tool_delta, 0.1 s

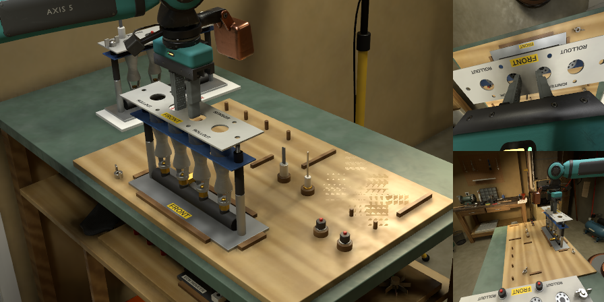R -95 537 1135, 0 100 0, -64 0 77, 30. Camera 1608, -2 48 87, 100 5 0

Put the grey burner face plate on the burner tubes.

R500501503500500500470
